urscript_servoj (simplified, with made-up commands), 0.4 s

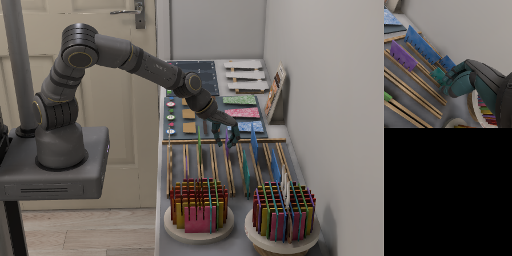R joints 59 30 66 116 -69 26 52, 522 2 931, 0 0 -100, 100 0 0, 12, tips 13 27 104, 18 52 105, 4 52 105. Torso joints 530. Base. Camera 390 -1490 1811, 2 87 -49, 100 -3 0
servoj([1.0227, 0.5253, 1.1456, 2.0225, -1.1970, 0.4460, 0.9120])
rq_move(217)
set_thumb([0.013, 0.027, 0.104])
set_index([0.018, 0.052, 0.105])
set_middle([0.004, 0.052, 0.105])
set_torso([0.530])
set_base([0.000, 0.000, 0.0000])

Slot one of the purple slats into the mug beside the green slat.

servoj([0.5736, 0.6086, 0.9779, 1.9102, -1.4009, 0.5792, 1.2867])
rq_move(216)
set_thumb([0.012, 0.027, 0.104])
set_base([0.000, 0.000, -0.0001])
